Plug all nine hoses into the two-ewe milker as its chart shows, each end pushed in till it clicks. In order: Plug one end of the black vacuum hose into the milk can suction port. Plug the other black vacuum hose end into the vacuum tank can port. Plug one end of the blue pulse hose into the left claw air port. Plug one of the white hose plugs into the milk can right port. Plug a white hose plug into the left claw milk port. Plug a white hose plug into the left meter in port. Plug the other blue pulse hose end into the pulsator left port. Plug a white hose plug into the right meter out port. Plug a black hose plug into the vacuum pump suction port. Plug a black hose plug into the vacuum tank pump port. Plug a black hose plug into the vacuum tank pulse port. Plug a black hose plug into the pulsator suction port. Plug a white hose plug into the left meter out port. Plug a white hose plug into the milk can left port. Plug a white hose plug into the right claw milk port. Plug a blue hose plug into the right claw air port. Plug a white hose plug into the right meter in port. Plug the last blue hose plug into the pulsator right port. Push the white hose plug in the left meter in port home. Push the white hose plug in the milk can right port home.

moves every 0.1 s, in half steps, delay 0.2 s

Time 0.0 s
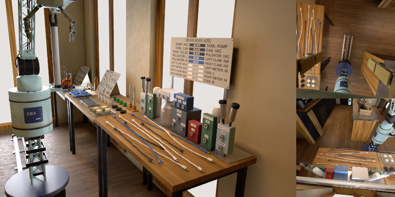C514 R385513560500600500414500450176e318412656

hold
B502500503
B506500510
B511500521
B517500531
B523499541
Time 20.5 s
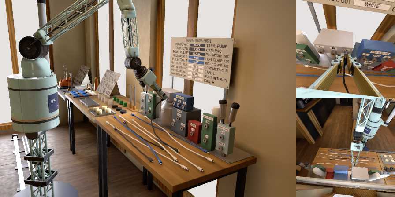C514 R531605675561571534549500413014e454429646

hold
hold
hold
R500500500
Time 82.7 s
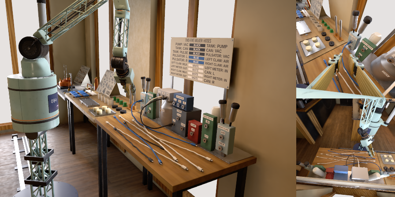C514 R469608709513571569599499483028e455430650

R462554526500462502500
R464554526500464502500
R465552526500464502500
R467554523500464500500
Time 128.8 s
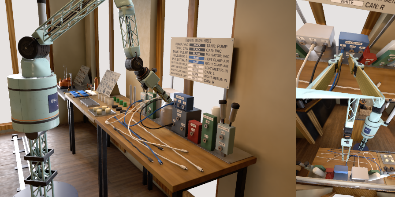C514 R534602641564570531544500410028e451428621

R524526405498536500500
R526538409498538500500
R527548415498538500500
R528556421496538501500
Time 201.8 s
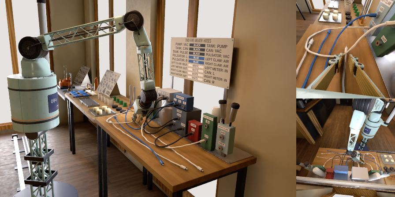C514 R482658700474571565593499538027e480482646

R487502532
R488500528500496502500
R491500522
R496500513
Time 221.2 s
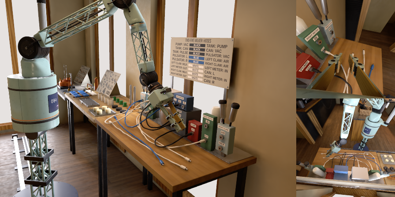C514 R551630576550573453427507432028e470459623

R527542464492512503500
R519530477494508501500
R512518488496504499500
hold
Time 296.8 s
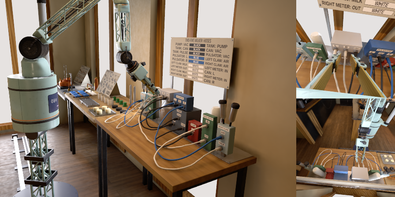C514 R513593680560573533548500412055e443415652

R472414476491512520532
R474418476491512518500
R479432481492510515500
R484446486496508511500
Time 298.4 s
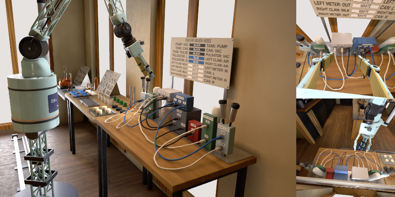C514 R503566672550584519536500407100e411388653

hold
hold
hold
hold
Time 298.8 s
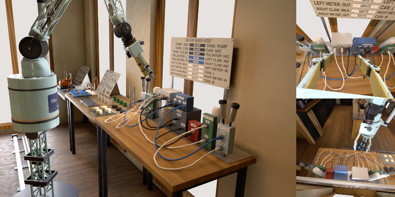C514 R503566672550584519536500407100e411388653

done
